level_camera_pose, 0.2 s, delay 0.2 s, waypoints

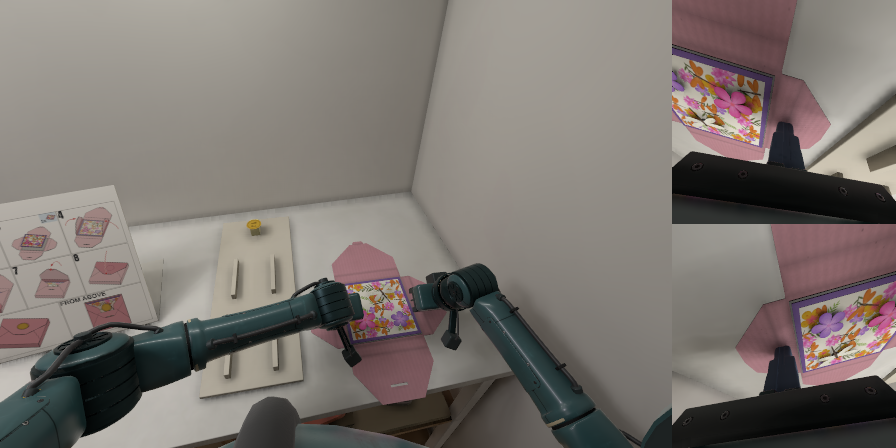R 193 611 413, -15 89 44, -98 -8 -17, 0. L -6 611 380, 1 89 46, -98 10 -17, 0. Base. Head -10 42. Camera 628, 0 67 74, 100 0 0
R548653353485589544402492483000 L498653345501589546402510483000 B500500500 E500500

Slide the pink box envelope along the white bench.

R549654344485591540402491484000 L499654336502591542402509485000 E501499
